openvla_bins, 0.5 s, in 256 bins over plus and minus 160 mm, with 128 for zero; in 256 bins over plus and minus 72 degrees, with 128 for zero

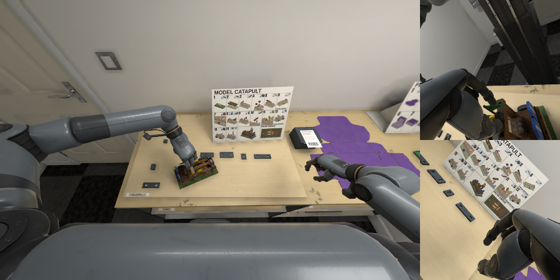R 423 135 574, 0 55 83, -26 -80 53, 13, tips 17 26 124, 25 67 125, 6 44 75, -13 40 67. L -102 98 609, 5 61 79, -68 -56 48, 12, tips 17 -26 124, 25 -66 125, 6 -44 75, -13 -40 67. Base. Head 0 56. Camera 713, 0 -56 -83

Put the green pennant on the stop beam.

128 128 128 128 128 128 36 128 128 128 128 128 128 128 128 128 128 128 128 126 117 114 128 127 127 45 127 131 128 128 125 128 128 128 128 128 128 128 128 128 128 128 128
